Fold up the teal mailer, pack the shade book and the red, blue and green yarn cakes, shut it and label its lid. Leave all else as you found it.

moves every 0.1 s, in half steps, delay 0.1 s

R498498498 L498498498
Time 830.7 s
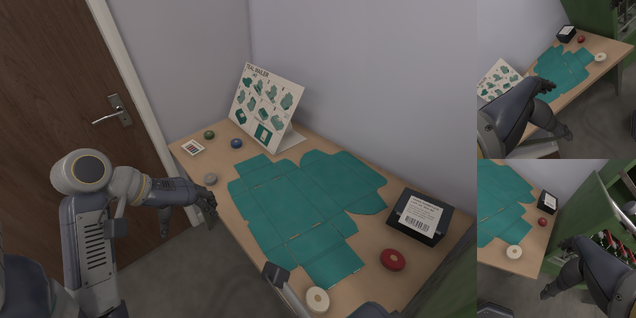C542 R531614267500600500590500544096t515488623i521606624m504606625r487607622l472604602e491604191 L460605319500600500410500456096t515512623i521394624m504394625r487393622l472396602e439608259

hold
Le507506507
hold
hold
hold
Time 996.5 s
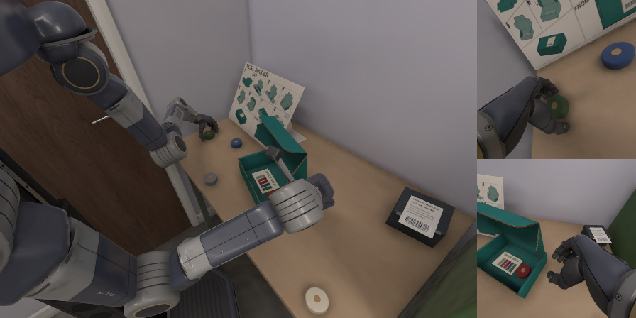C542 R527616343478585548590500543029t515524624i521569625m504569625r488570622l472572609e447606288 L444658479500600500434500425072t515497625i521410626m504410625r487409622l473408608e432604385

hold
hold
hold
Lt500492500i500507500m500508500r500508500l500512501
Lt500489500i500510500m500512500r500511500l500516501
Lt500489500i500510500m500512500r500511500l500514500
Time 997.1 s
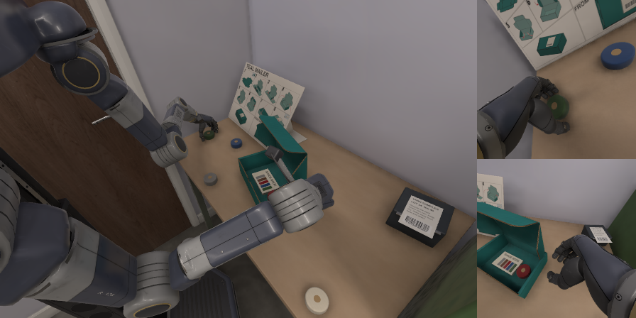C542 R527617343477585548590500543030t515524624i521569625m504570625r488570622l472572609e447606288 L444658479500600500434500425064t515493625i521414626m504414625r487414622l473415609e432604385

Lt500490500i500511500m500512500r500512500l499505500
Lt500503500i500512500m500500499r500511500l499505500
Lt500498499i500500499m500500499r500503500l500499500
Lt500491499m500500499
Lt501485498i499498499m500502499
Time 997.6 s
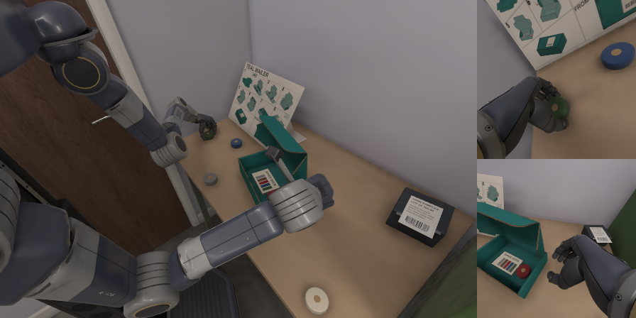C542 R527617343477585548590500543030t515524624i521569625m504570625r488570622l472572609e447606288 L444658479500600500434500425051t515488624i521424626m504421625r487427622l473425609e432604385

L498476498t501490499i499503500m500503500
L498436498t500490499i500508499m500508499r500503500l500503500
L500408496t500492499e519490506
L503400494t500491499i500508499l500503500e525488511
L513418475500504500500t500490499i500506500e513496495
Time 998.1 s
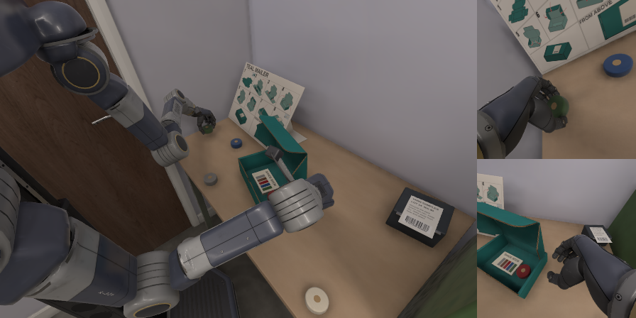C542 R527617343478585548590500543030t515524624i521569625m504570625r488570622l472572609e447606288 L444646479500600500434500425046t515484624i521423625m504422625r487428622l473425609e434603386

L528450445500508500500e484510462
L540478422500510500500e452520439
L545492414498510500500
L545498414498510498500
L545500414500512498500t500488498i500506499m500506499r500502500l500502500
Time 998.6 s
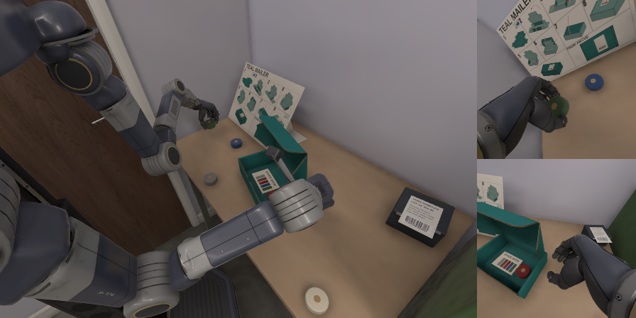C542 R527617343477585548590500543030t515524624i521569625m504570625r488570622l472572609e447606288 L453634464499600500429500430045t515484624i521425625m504424625r487429622l473427609e426606375

L547498416500512500500
L549498415498510500500
L547500412498510498500
L547500412498512498500
L549500413498512500500
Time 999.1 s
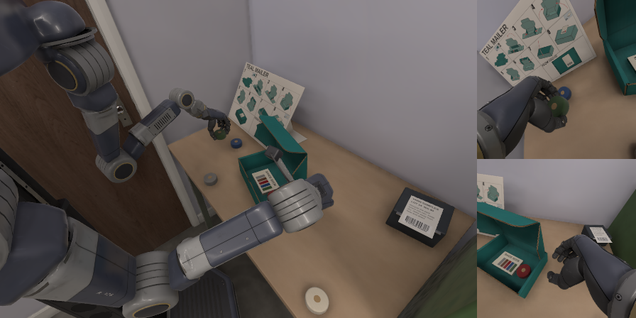C542 R526617343477585548590500543030t515524624i521569625m504570625r488570622l472572609e447605288 L466634441500600501422500437043t515483624i521425625m504424625r488431622l473428609e389606377

L549498415500510500500
L549498417500512500500
L551498419498514498500
L553498419498516498500
L553498419500516500500
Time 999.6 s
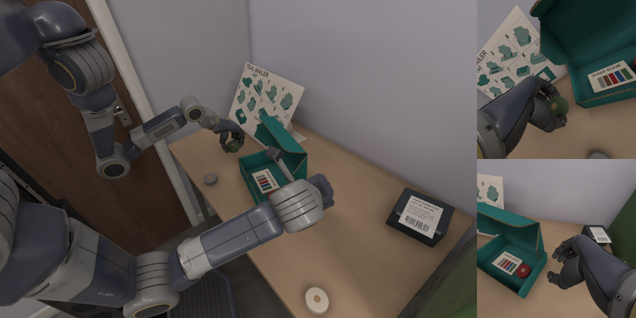C542 R527617343478585548590500543030t515524624i521569625m504570625r488570622l472572609e447605288 L481634418500600500415500447043t515482624i521425625m504424625r488431622l473428609e387606380

L555498419500516500500
L557498422500518500500
L557498422500518500500t499490499m501506499
L557500422500518500500
L557514438500516500500
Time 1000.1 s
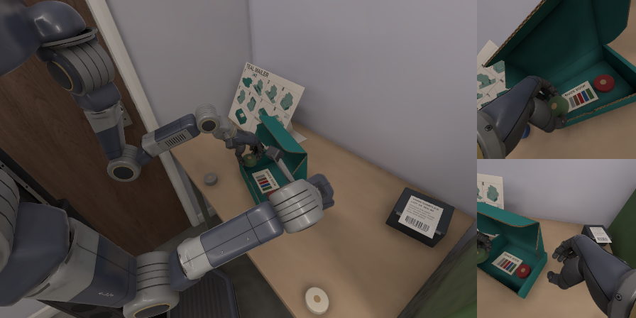C542 R527617343477585548590500543030t515524624i521569625m504570625r488570622l472572609e447605288 L496634396500600500408500462043t515482624i521425625m504424625r488431622l473428609e399608378

L558540464498510498500
L546566485498504498500
L524582499
L508572503
L498548502500500498500
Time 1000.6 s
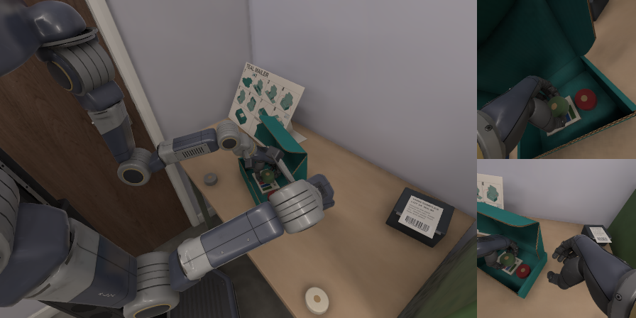C542 R527617343477585548590500543030t515524624i521569625m504570625r488570622l472572609e447606288 L510647387500600500405500469043t514483624i521426625m505425625r488431622l473428609e408608374

L496524502t500494500i500502500m500503500
Lt501500500i500500501m500501500
Lt500501500i500498500m500499500r500498500l500498500
L498500500t500503500i500497500m500497500r500497500l500497500
Lt500503500i500496500m500496500r500495500l500495500
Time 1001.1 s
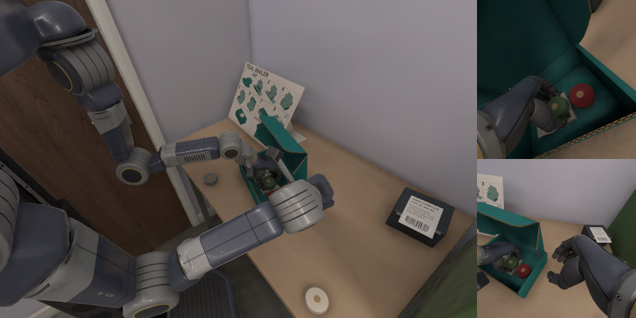C542 R527617343477585548590500543030t515524624i521569625m504570625r488570622l472572609e447606288 L510654387500600500405500469046t515485624i521425626m504424626r488430622l473428609e407608374

Lt500507500i500493500m500492500r500489500l500488500
Li500493500r500488500l500487500
Lr500490500l500491500
hold
hold
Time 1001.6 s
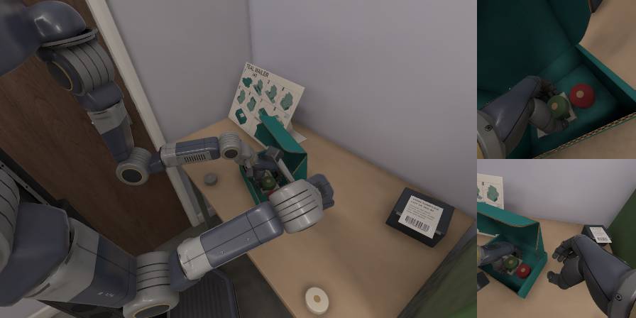C542 R527617343477585548590500543030t515524624i521569625m504570625r488570622l472572609e447606288 L510654387500600500405500469061t515492624i522416626m504415626r487416622l473413609e407608374

hold
hold
L498458500
L494418499t500504500i499496500m500496500r500496500l500499500
L476410495t500505500i499494500m500495500r500495500l500497500
L456422499i500495500
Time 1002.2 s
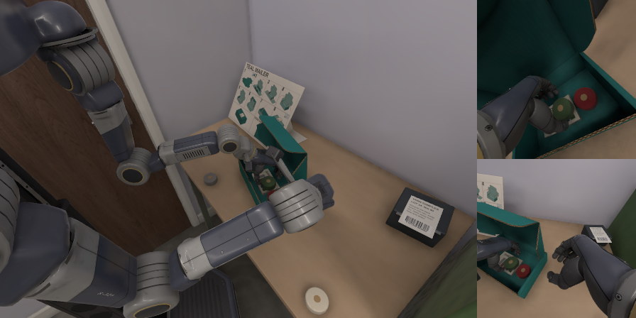C542 R527617343477585548590500543030t515524624i521569625m504570625r488570622l472572609e447605288 L510645387501600500405501469064t515493625i521414626m504414626r487414622l473412609e407608374

L438452520l500498499
L429482545l500498499
L427498561
L432502569l500501500e441490526
L446504577l500501501e458490516
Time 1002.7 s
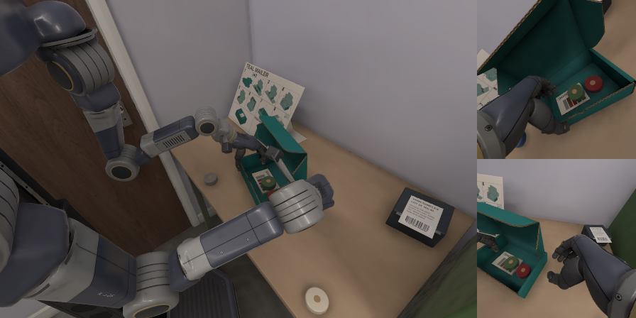C542 R526617343477585548590500543030t515524624i521569625m504570625r488570622l472572609e447606288 L493634395501600500405500469072t515497624i521410626m504410626r487410622l473408608e394607380

L457504582
R500500498 L467504587
L476504590502500502500l500499500
L484502593
L488502593
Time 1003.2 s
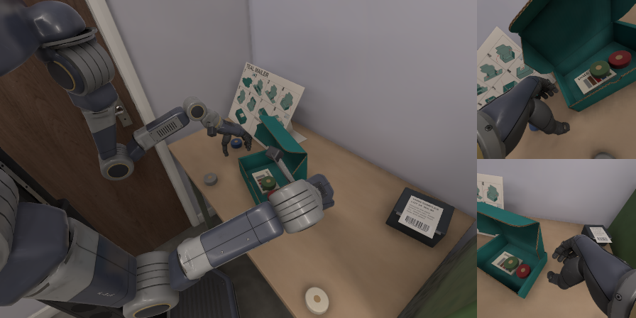C542 R527617343477585548590500543030t515524624i521569625m504570625r488570622l472572609e447605288 L482636418500600500405500469072t515497624i521410626m504410626r487410622l473409608e391607379

L490502591
L492502592
L492502592
L493504590
L492526572
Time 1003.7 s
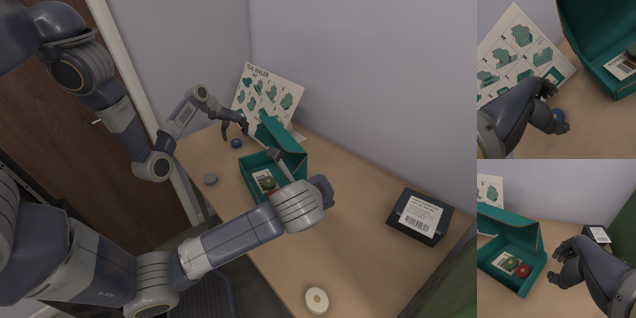C542 R527617343478585548590500543030t515524624i521569625m504570625r488570622l472572609e447605288 L480637444500600499405500469072t515497624i521410626m504410626r487410622l473409609e425606372

L493548550
L495536524
L497510506
hold
hold
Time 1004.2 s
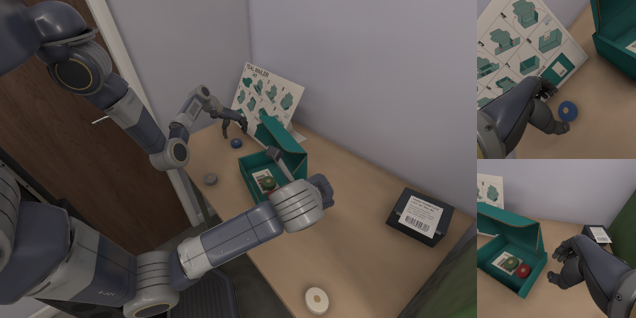C542 R527617343478585548590500543030t515524624i521569625m504570625r488570622l472572609e447606288 L479644456500600500405500470072t515497624i521410626m504410626r487410622l473409609e434603378

L498534498e497502494
L496566498500498500500e491504493
L496564498
L496546500
L498524498
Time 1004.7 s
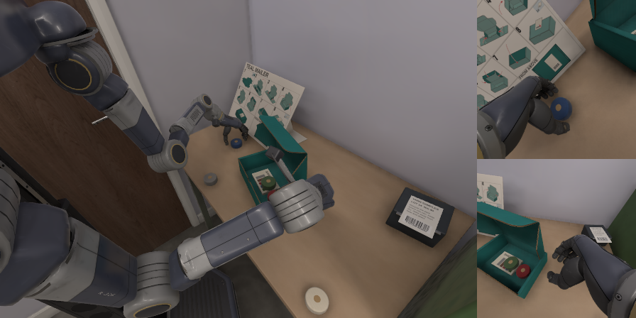C542 R527617343477585548590500543030t515524624i521569625m504570625r488570622l472572609e447606288 L479655456500600500405499469072t515497624i521410626m504410626r487410622l473409609e433604377

hold
hold
hold
Lt500496500i500503500m500504500r500503500l499504501
Lt500489500i500511500m500512500r500511500l499512501
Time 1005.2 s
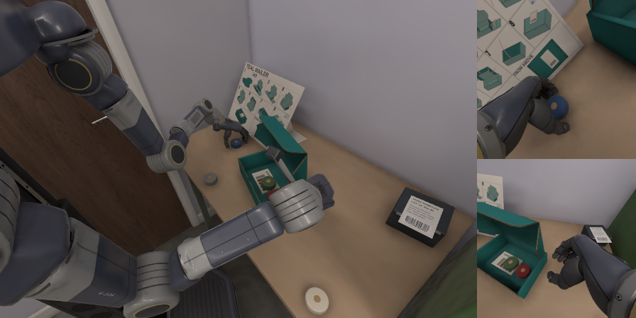C542 R527617343477585548590500543030t515524624i521569625m504570625r488570622l472572609e447606288 L479658456500600500405500469071t515496624i521410626m504411626r487410622l473410609e432604377

Lt500489500m500512500
Lt500489500i500511500m500512500r500512499l500507499
Lt500490500i500512500m500511500r500512499l500507499
Lt500499499i500500499m500501499r500504500l500502500
Lt501494499i500499499m500500498
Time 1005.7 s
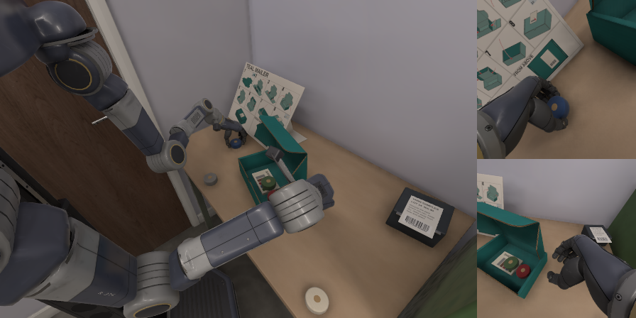C542 R527617343477585548590500543030t515524624i521569625m504570625r488570622l472572609e447606288 L479658456500600500405500469049t515488625i521424626m504423627r487427621l473425609e432604377

Lt501488498i499500499m500500498
L498492500t500490499i499503500m500503499
L498456500t500490499i500507499m500507499r500503500l500503500
L498418498i500508499m500508499
L499402492
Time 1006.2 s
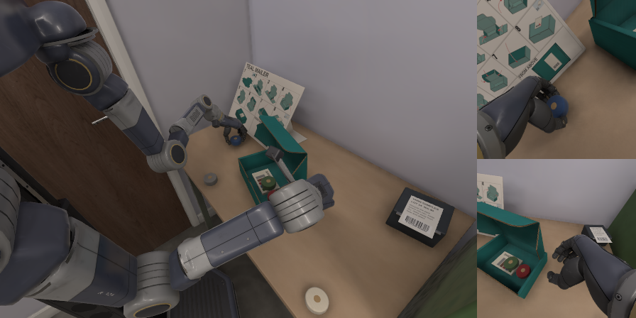C542 R527617343477585548590500543030t515524624i521569625m504570625r488570622l472572609e447606288 L479652456500600500405500469047t515484624i521423625m504422625r487427622l473425610e432604377

L500406482t500490499l500502500e519492496
L503434452e487504474
L508466420e438520459
L508490402e395526463
L507496400e367522488
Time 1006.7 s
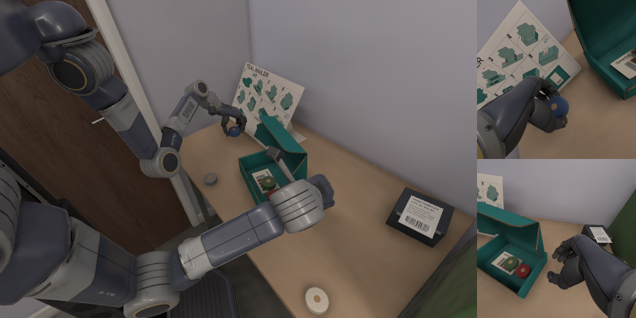C542 R527617343477585548590500543030t515524624i521569625m504570625r488570622l472572609e447606288 L480634443500600500405500469045t515484624i521425625m504424625r487429622l473427610e428605373

L506498402t499488499i500505500m500505500r500501500
L509500400
L510500401
L512500401
L519500399i500506499m500506498r500501500l500501500
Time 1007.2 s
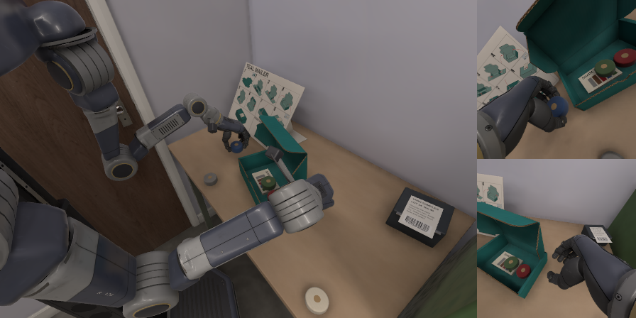C542 R527617343477585548590500543030t515524624i521569625m504570625r488570622l472572609e447605288 L483634416499600501405500469044t514483624i521425625m504424626r487429622l473428610e392607379

L528498406
L551498435
L572502467498502498500
L577526492
L567552511500500500500
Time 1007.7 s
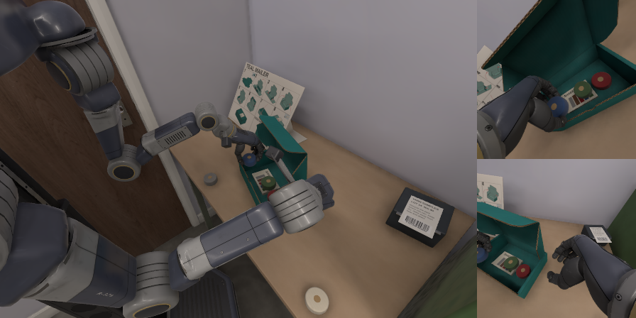C542 R527617343478585548590500543030t515524624i521569625m504570625r488570622l472572609e447605288 L497635399500600500405500470043t514483624i521426625m504425625r487430622l473428610e397608379

L541572512
L517582508
L502564504
L496536502t500492499i500503500m500504500
L498516500t500497500i500501500m500501500
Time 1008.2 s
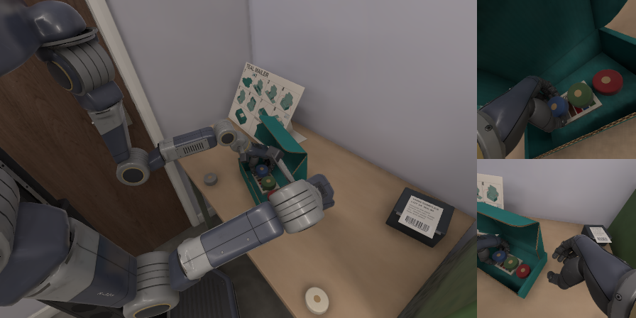C542 R527617343478585548590500543030t515524624i521569625m504570625r488570622l472572609e447605288 L505653401500600500405500470043t514483624i521426625m504425625r487430622l473428610e405608374

Lt500501500i500499500m500499500r500499500l500499500
Lt500502500i500498500m500498500r500498500l500497500
Lt500503500i500497500m500497500r500496500l500496500
L496498500t500504500i500496500m500496500r500495500l500495500
Lt500507500i500492500m500492500r500488500l500489500
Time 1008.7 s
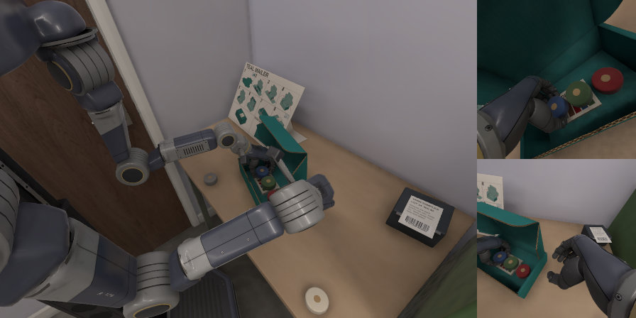C542 R527617343477585548590500543030t515524624i521569625m504570625r488570622l472572609e447605288 L505654401500600500405500469049t514486625i521423625m504421626r487427622l473425610e405608374

Lm500494500r500488500
Lt501503500
Ll500496499
Li500499500
hold
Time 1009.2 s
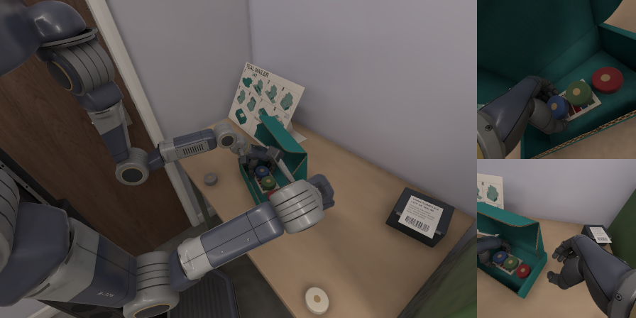C542 R527617343477585548590500543030t515524624i521569625m504570625r488570622l472572609e447605288 L505654401500600500405500469062t515492625i521415625m504415626r487415622l473413609e405608374

hold
R521492514505496507500 L498458500
R543486529509494511500 L494418497
R555482534511494513500 L481408494
R551482532511494513500 L462416494t500496500i500504500m500504500r500504500l500505500
R530486519 L445422502492502499500t500488500i500512500m500512500r500512500l500513500
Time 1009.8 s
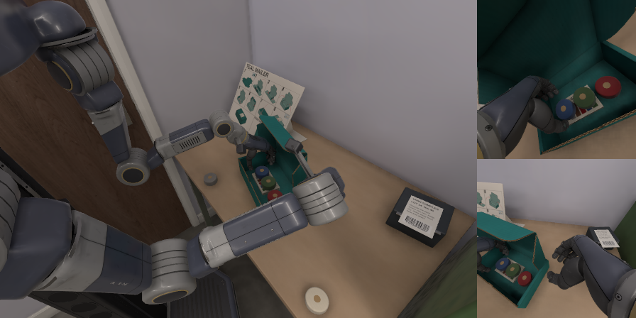C542 R536614350468579552588505547030t515524624i521569625m504570625r488570622l472572609e461599295 L502638400500600500405500469062t515492625i521415625m504415626r487414622l473412609e404608375

R508494505502500502500 L436428511486504497500i500512500m500512500r500512500l500513500
L432430519484504496500t500489500i500511500m500511500r500511500l500505500
L433432523482504496500t500497500l500504500
L437434530478506496500t500497500l500503500
L442438536476506497500
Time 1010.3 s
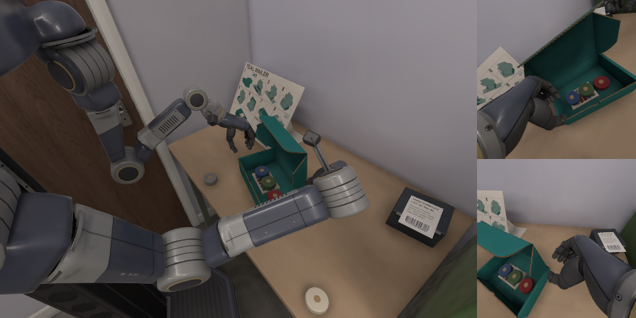C542 R538613351466578553588506548030t515524624i521569625m504570625r488570622l472572609e462598295 L487620404503599489404500472034t515479625i521430626m504430626r487429622l473425609e399608376

L464452553472506495500t500494499i500504499m500502499
L490468571471508493500t500498500i500501500m500500499
L524490577473508493500t500499500i500499500
L548512575476506495500m500499500
L557524572478506496500i500499500
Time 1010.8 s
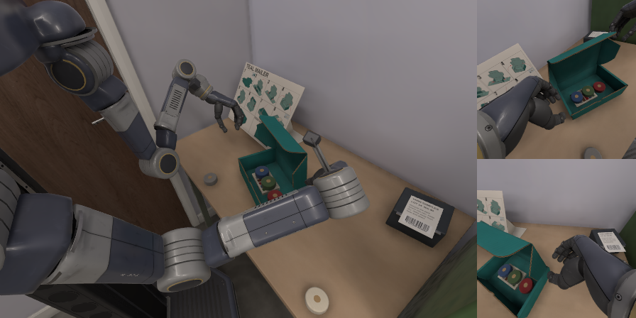C542 R539613351466578553588506548030t515524624i521569625m504570625r488570622l472572609e462598295 L482610418507593464402499478029t515476624i521432625m504431625r487430622l473428609e431605374

L559526567480504496500
L568522557482504496500
L578514546482506500500
L586498527479506504500
L585484511479506506500
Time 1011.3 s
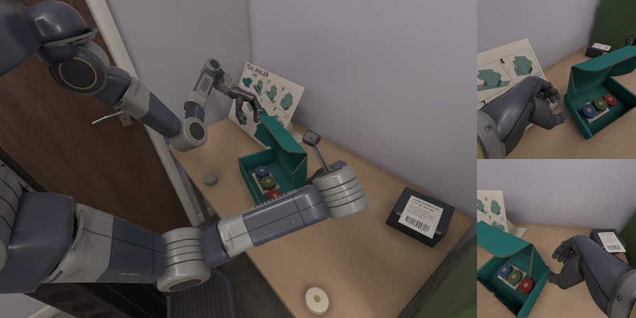C542 R538613351466578553588506548030t515524624i521569625m504570625r488570622l472572609e462598295 L500615435507583445401498485030t515476625i521431625m504431625r487430622l473428609e451593391

L554486500488504503500
hold
hold
hold
hold
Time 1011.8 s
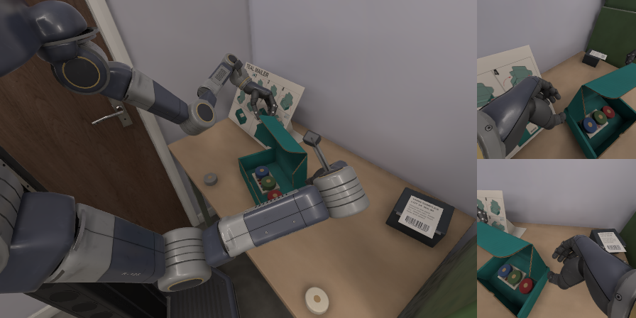C542 R538613351466578553588506548030t515524624i521569625m504570625r488570622l472572609e462598295 L512613436503578437401494489030t515476625i521431625m504431625r487430622l473428609e457586398

hold
R493500529 L509500469e507504475
R484500561 L519498438
R477500566 L519498430
R476498556 L513498435
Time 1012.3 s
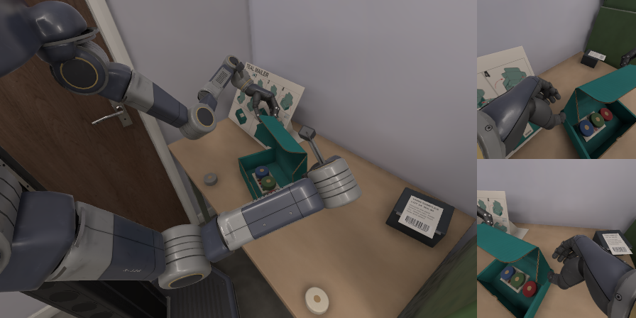C542 R537613358466578553588506548030t515524624i521569625m504570625r488570622l472572609e461598297 L514613430503578437401494488030t515476625i521431625m504431625r487430622l473428609e458587392

R477498550502500498500 L510498441
R477500544502500496500 L505502448500500496500
R471510523505500490500t501501501 L490510463501500490500
R464520502508500485500t502501501 L472520475500500484500t502500500
R459528492510500483500 L464526482500500480500
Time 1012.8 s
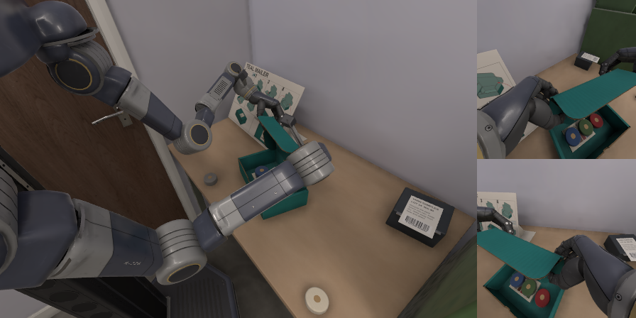C542 R531614371468578554588502548031t514523624i521570625m504570625r488570622l472572609e457599299 L516614416506578438401498488031t513476624i521430625m504431625r487430622l473428609e453593381

R461532488512500481500t503502500 L463532484502500478500t502499500
R465538488512500479500 L467538486503500476500t502498500i500501500
R471544489512500479500t502503500i500499500 L471542489503500476500m500501501
R475546491512500479500m500498500 L473546491503500476500e456520481
R477550492512500477500t501504499 L477548494503500474500t501497499e459516484
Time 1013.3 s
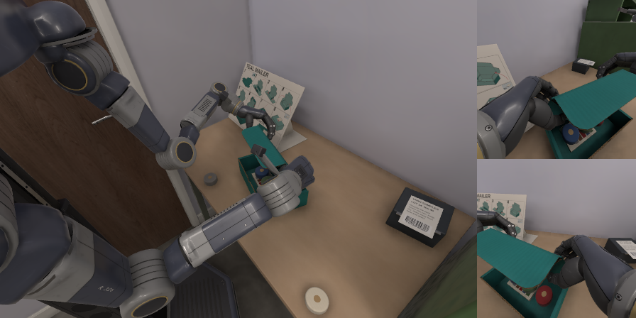C542 R522623368483576563586480547033t516522625i521570625m504571625r488570622l472572609e442606288 L508623412522576439403519488033t515478625i521430625m504430625r487430622l473428609e440601374

R481552494512500477500m501498500r500499499 L483550494503500472500t501496499r500501499e463516490
R486552495512500479500 L486550495503500474500t501495499m500502499r500502499e470512495
R492536495507500487500t500505499m500497499 L492534497501500486500
R498518498t500506499r499497500 Lt501494499m500503499
Rr499496500 Lr500504500
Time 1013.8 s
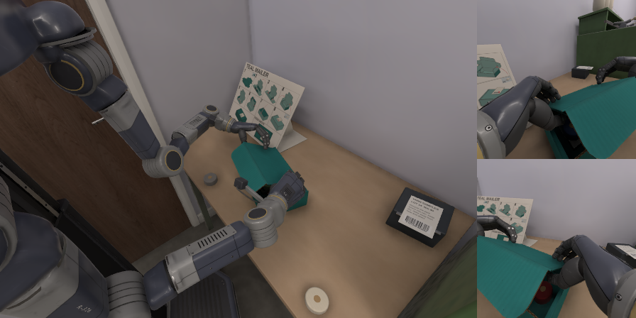C542 R518633367498571571580458544033t515522625i521569625m505571626r488572621l472572609e434608280 L504633411539571441410541489033t515478624i521431625m504430626r488428621l473428609e431604372

Rt501506499 Lt501493499
Rt501507499r499495500
L500504502500498502500t501498500i500495500m500497500r499499500l500495500
Rm500497499r499494499 L492502515502498504500t502509500i500486500m500488499r499491500l500487500
Rt501507498 L483498532503496506500t502520500i500479500m500478499r499482500l500483500
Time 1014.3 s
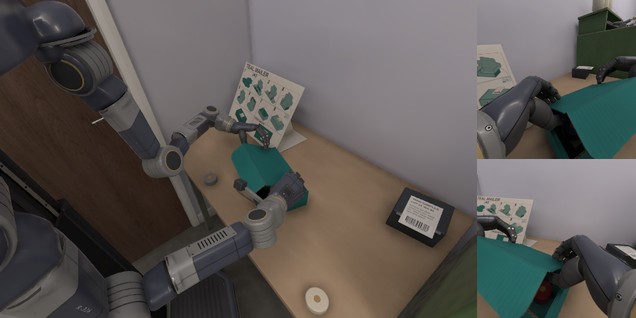C542 R518633367498571571579458544031t515523625i521569625m504570625r487572622l472572609e433608280 L504633412540571442410541489032t515477624i521430625m504430625r488428622l473427609e431604372

L480494540503496506500t502531499i500475500m500473500r500471499l500481497
Rr500494499 L478492538504496504500t502527498i500485500r500480500l500487496
Rr500494499 L477488532507494507500t499513499i500491500l500491496
Rm499498500r500493499 L474486521513492511500t498501500
Rt501505500 L473482507519488514500i500498500
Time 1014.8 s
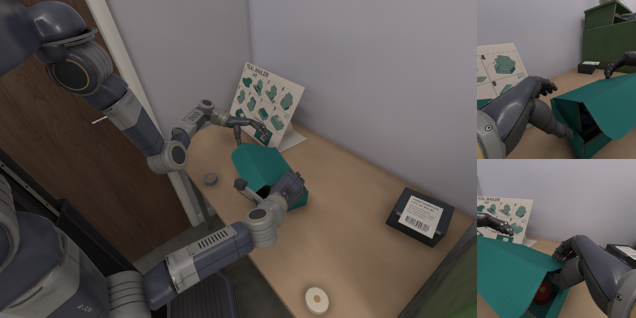C542 R519633368498571571579458544029t515525624i521569625m504569625r487571622l472572609e433608279 L499632421538576447408537487095t517510623i521402626m504400625r487399622l473403606e434604376

L473480493524486517500t499497501
Rr500493499 L471476487526486519500l499498499
L471476485526484519500t500499500
Rt502504499r500492498 L473476487526484517500
L473476487524486517500
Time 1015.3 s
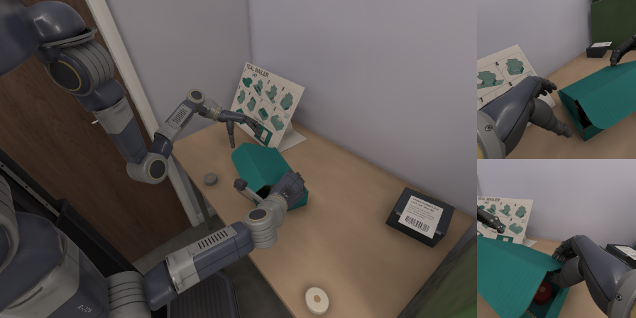C542 R519633368498570571579458544029t515525624i521569625m504569625r487571622l472572609e434608280 L491628422529591470405524481092t515507625i521400626m504399625r487399622l473401605e415608371

Rr500491498 L473476485524486517500e393494545
L473476485526486517500e411488545
Rm501498500 L475476485526486517500
Rt501504500 L475480485522484516500
Rt501503500r500491498 L485488490513490509500
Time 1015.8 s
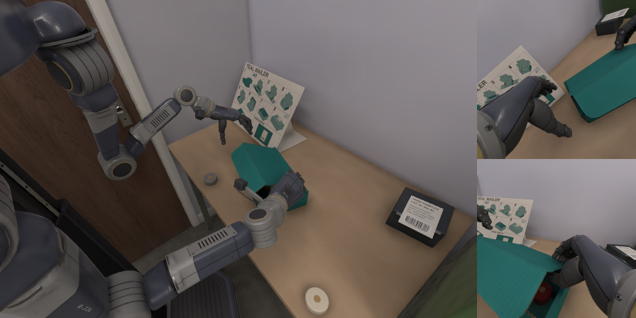C542 R519633368498571571579458544029t515525624i521569625m504569625r487571622l472572609e434608280 L483621419516599497405514473092t515507624i521400626m504399625r487399622l472401605e389606380

Rm500498499
hold
Rr500490498 L498500500500500500500
L498498496
Rm500499500 L506498477
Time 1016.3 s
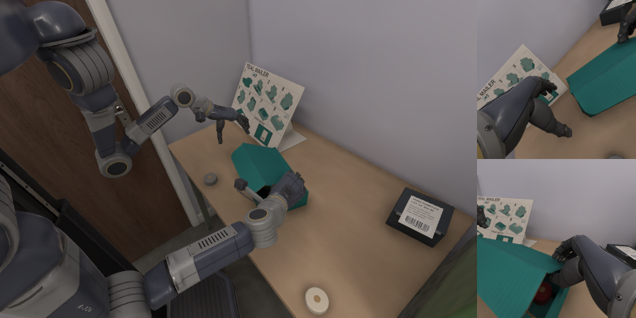C542 R519633368498571571579458544029t515524625i521569625m504568625r487570622l472572609e434608280 L481620419511599504405512470092t515507624i521400626m504399625r487399622l472401605e387606382

Rt501504499 L517500456
L522502448
Rm499500500r500490497 L520502448
L520500448
R496508496498500502500t501500499i500504500m500504500r500494498l500504500 L520500448
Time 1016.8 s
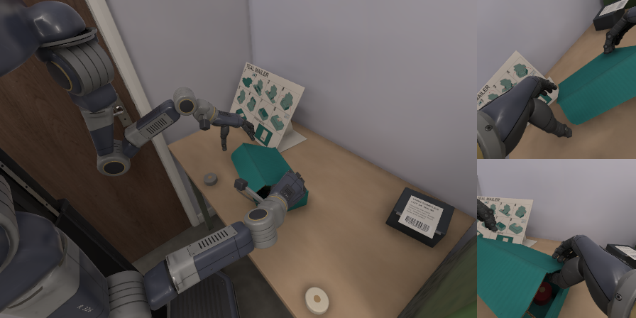C542 R519633368498571571579458544029t515524624i521569625m504568625r487570622l472572609e434608280 L486620407511599504405512470092t515507624i521400626m504399625r487399622l472401605e386605383

R495500491488494495500t501490499i500512500m500513500r500501498l501509500 L522500448
R493494487479486488500t501486499i500513500m500516500r500503499l500512500 L521502450
R496488485476484483500t501486500m500511500r500505500 L516514461500500496500
R496484485476484481500t500490500m500504500r500506500l500505500 L513524475503500492500
R493482487476482481500t500494500r500509500l500502500 L511532491505500486500
